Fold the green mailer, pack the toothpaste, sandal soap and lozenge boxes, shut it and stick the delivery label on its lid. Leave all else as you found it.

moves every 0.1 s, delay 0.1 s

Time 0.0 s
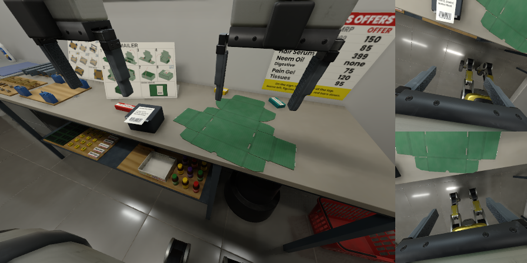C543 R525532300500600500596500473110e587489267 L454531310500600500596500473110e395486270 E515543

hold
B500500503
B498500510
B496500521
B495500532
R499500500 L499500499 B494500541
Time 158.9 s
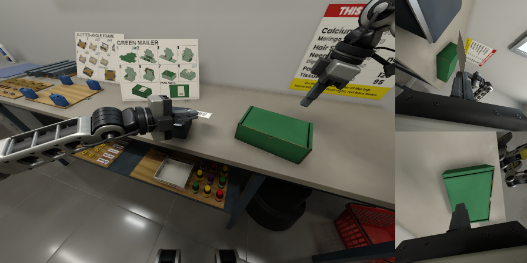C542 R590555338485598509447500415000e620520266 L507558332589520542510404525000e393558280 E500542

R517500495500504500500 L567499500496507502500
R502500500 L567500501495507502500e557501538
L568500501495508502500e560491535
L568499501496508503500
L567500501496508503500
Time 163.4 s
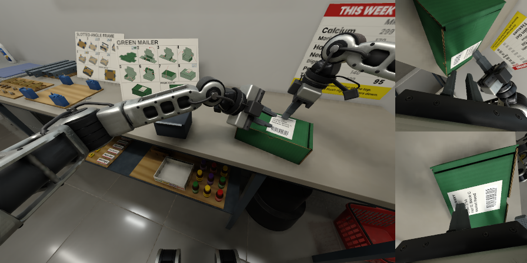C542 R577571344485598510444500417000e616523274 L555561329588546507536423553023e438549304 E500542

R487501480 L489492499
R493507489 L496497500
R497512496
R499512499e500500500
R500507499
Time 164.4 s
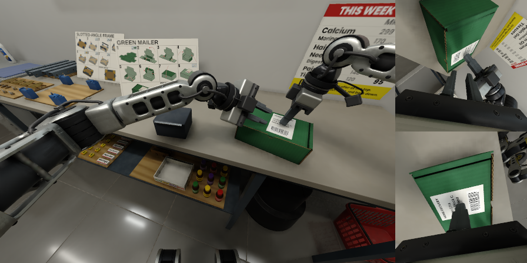C542 R572571336485598510444500417000e619523270 L552559329588546507536423553023e435548304 E500542

R487502481
R492508489
R497512495
R499511498
R500507500
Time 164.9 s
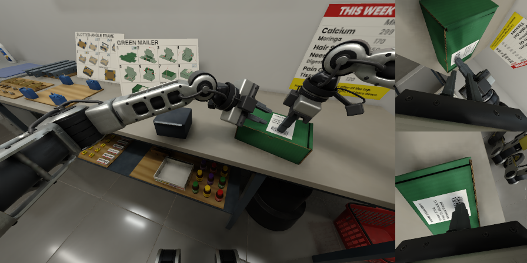C542 R568574330486598510444500417000e620524268 L552559329588546507536423553023e435548304 E500542

hold
hold
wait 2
R501492500 L495493507499500500509
R504481498500499500515 L489486515499500500519
R514473489502493498500 L486482518
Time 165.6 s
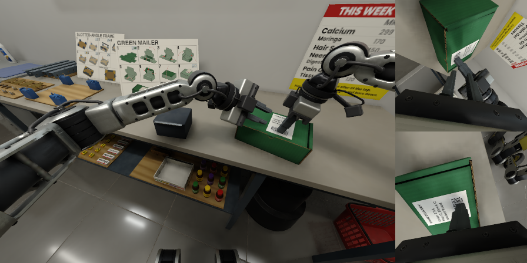C542 R568572330486598510444500417000e620523267 L550557331588546506536424554042e435547304 E500542

R526474479503487496530 L487482517500500500509
R533476474504484495500 L488482517
R535477473504483495515 L488482518501500500510
R536477473503483494500 L487483518
R536477472503483494515 L488484516
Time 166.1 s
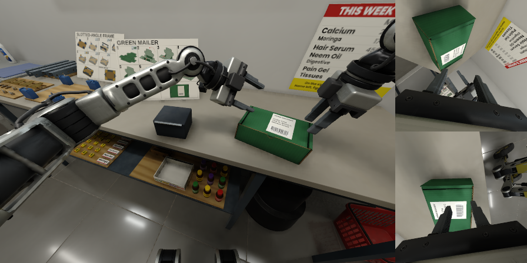C542 R583558318490599513467509406045e627525251 L543547340588546507536423553061e433543305 E500542

R535477472503483495500 L492489510
R533478474503484495500
R521486483502489497500
hold
hold
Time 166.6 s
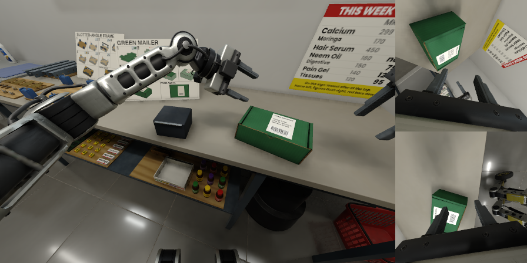C542 R598549306494598517492516402060e630528240 L540544344588546507536423553061e433542305 E500542

hold
hold
hold
L501501500
hold
hold
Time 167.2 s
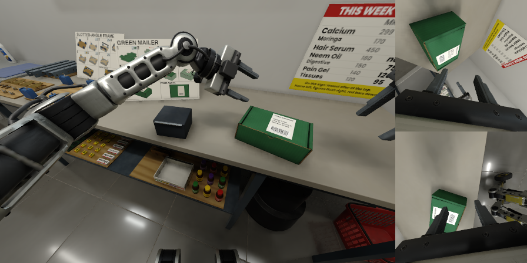C542 R598549306494599516492516402060e630528240 L541544343588546507536423553061e433542305 E500542

hold
hold
hold
hold
hold
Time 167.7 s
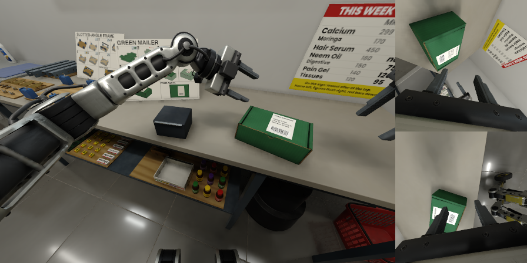C542 R598549306494599516492516402060e630528240 L541544343588546507536423553061e433542305 E500542

hold
hold
hold
hold
hold
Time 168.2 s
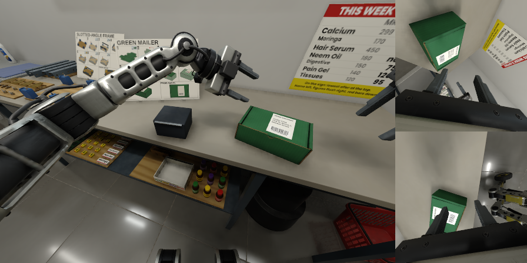C542 R598549306494599516492516402060e630528240 L541544343588546507536423553061e433542305 E500542

done
